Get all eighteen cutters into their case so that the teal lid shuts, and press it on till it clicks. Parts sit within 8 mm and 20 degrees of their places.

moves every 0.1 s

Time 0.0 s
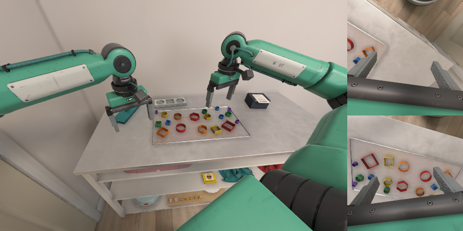C539 R549576366500600500413499451110e629544326 L466578336500600500413500450110e390535282 E470539

R500499498 L500499498
B501499497
B502496490
B505492480
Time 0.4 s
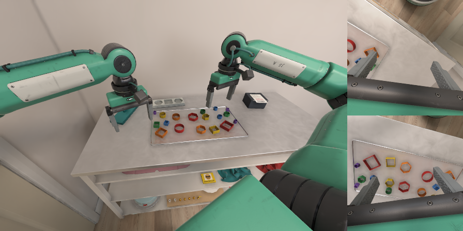C539 R549575366500600500413500451110e628545327 L466578336500600500413501450110e390535281 E470539

B507487471
B509483461
B511480453
L500499499 B513477445
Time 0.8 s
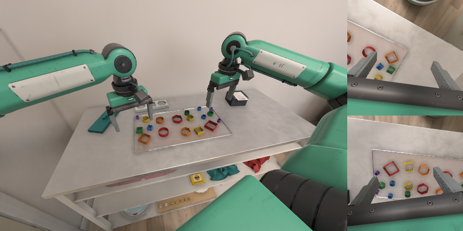C539 R549576366500600499413499451110e626545327 L466578336500600500413500450110e389535279 E470539

B514474438
B515472432
R500499499 B516470427
B517468424
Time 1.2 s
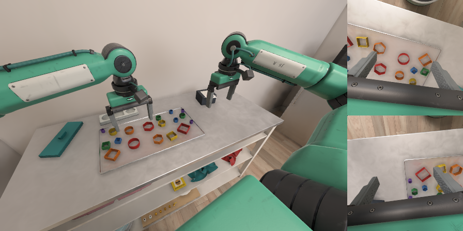C539 R549576366500600499413499451110e625545327 L466578336500600500413500450110e388535277 E470539

B517466422
L500499498 B517466421
B517467421
B517468423
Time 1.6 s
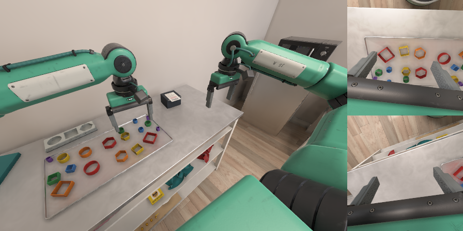C539 R549576366499600499413499451110e625545327 L466578336500600500413500450110e388535276 E470539

B517469426
B516470430
B514473435
B513476442
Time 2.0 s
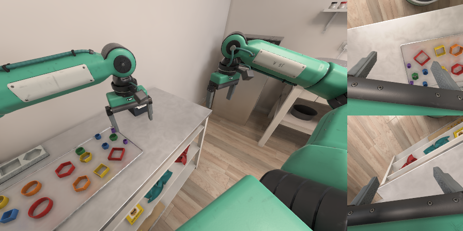C539 R549576366499600499413499451110e625544327 L466578335500600500413500450110e388535277 E470539

B512479449
B510482458
B508486467
B506490476
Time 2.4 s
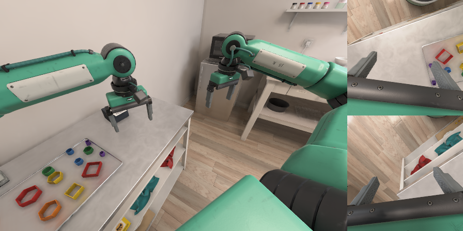C539 R549576366499600499413499451110e627544326 L466578336500600500413500450110e389535280 E470539

B503494485
hold
hold
hold
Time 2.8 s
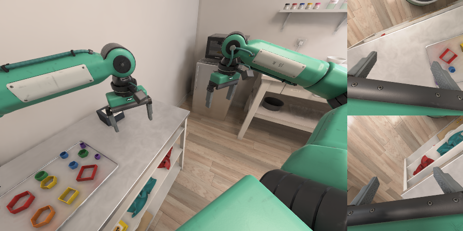C539 R549575366500600500413499450110e629544326 L466578336500600500413500450110e390535282 E470539

hold
hold
hold
hold
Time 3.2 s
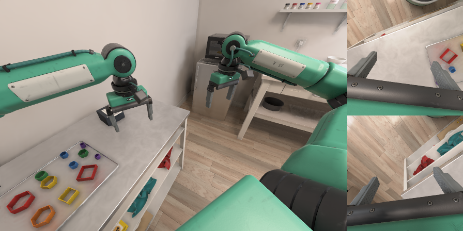C539 R549576366500600499413499451110e629544326 L466578336500600500413500450110e390535282 E470539

hold
E503500
E519501
E545501
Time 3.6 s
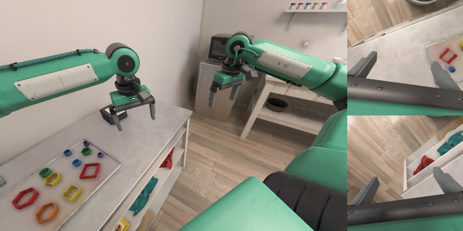C539 R555576364500600499411499454110e633544320 L471578337500600500411500454110e393535287 E472539

E577502
E608503
E632504
E648504
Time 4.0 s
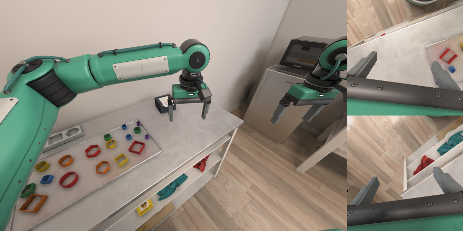C540 R610575325499600500400499500110e659544250 L523578339500600500400500499110e430535329 E499540

E653504
E649504
E634504
E611503
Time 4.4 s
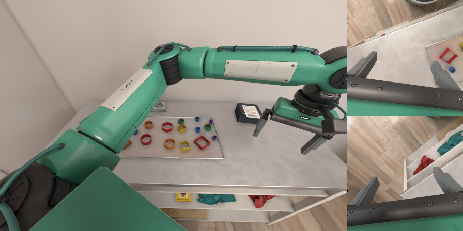C541 R645575241499600500419499559110e641544152 L583578305500600500419500559110e503534352 E535541

E580502
E546501
hold
hold
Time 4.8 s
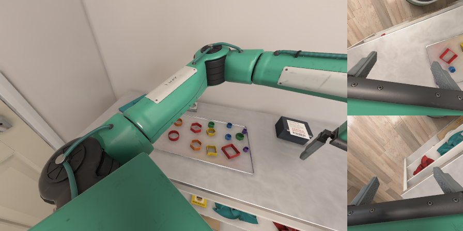C541 R644575211499600500433499575110e621544124 L597578285500600500433500575110e528534348 E548541

hold
hold
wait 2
L499502505500499500500
L499506513
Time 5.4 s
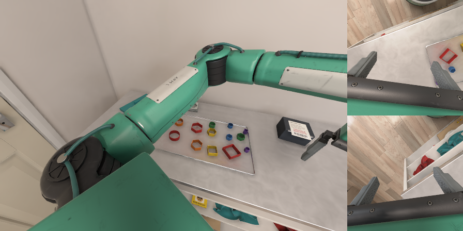C541 R644575210499600500434499575110e621544124 L597578286500600500433500574110e529535349 E548541

L499513525500498500500
L499518535500497500460
L499522541500497500460
L499523544500497500460
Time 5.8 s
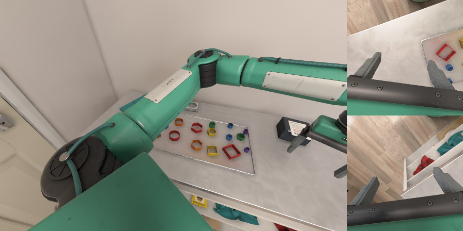C541 R644575210499600500434499575110e621544124 L598586300500600500431500572083e523540355 E548541

L500524545500497499460
L500524545500497499468e483514515
L500524545500497500500e484512513
L500523546501497500500
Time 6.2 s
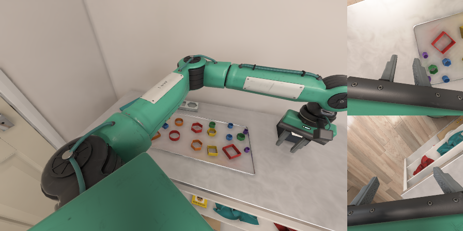C541 R644575210499600500434499575110e621544123 L598597320500600499427501569032e515547362 E548541

L499524546501497500500
L499525545500497500500
L500524545500497500500
L500523546501497500500
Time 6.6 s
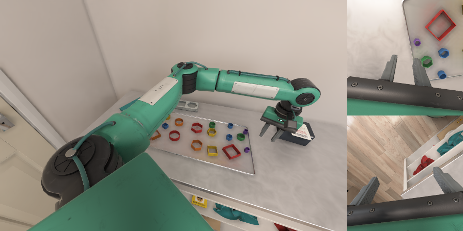C541 R644575210499600500434499575110e621544123 L599608340500600499424500565032e509554367 E548541

L500523545501497499500
L500524544500497499500e496512503
L499523542500497500500e499509501
L500521538500497500500
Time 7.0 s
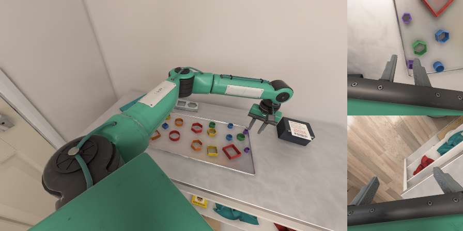C541 R644575210499600500434499575110e621544123 L600618359500600499421500562032e507558368 E548541

L499519530501497500500
L499516521501498499500
L499512512500498499500
L499507505
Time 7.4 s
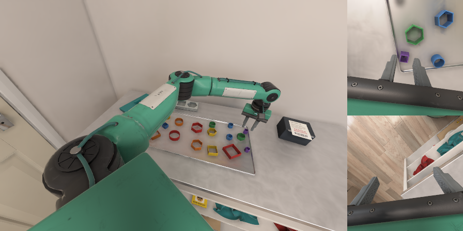C541 R644574210499600500434499575110e621544123 L600626369500600499419500559032e506562368 E548541

L499503501
L499501500
hold
hold
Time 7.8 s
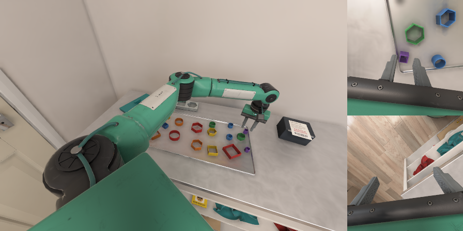C541 R644574210499600500434499575110e621544123 L600627370500600500419500558032e506563368 E548541

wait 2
L498498499
hold
L498498500
hold
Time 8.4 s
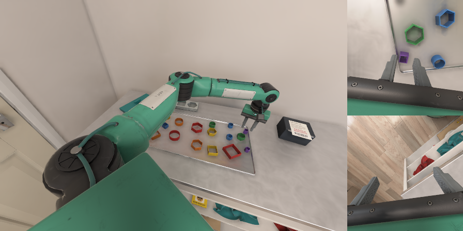C541 R644574210499600500434499575110e621544123 L600627370500600500419500558032e506563368 E548541

hold
hold
L501501502
L503503503
L503504502
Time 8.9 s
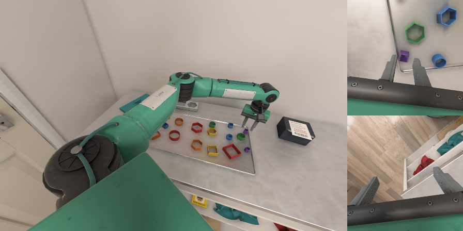C541 R644574210499600500434499575110e621544123 L601627370500600500419500558032e507563368 E548541

L501505501
L499508501
L498510501
L498509500
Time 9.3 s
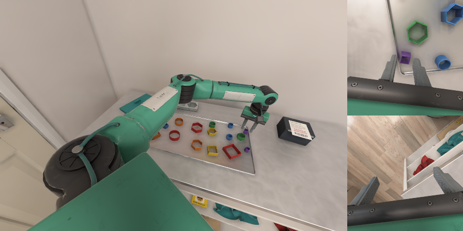C541 R644574210499600500434499575110e621544123 L601631371500600500419500558032e508565367 E548541

L499506500
L499502500
hold
L498499500500500500483
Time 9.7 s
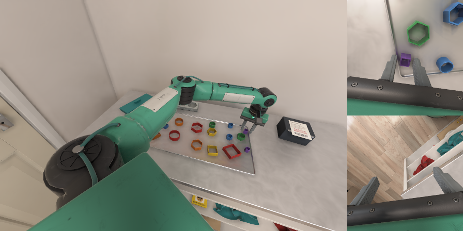C541 R644574210499600500434499575110e621544123 L601633371500600500419500558032e508566367 E548541

hold
hold
hold
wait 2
L499487500
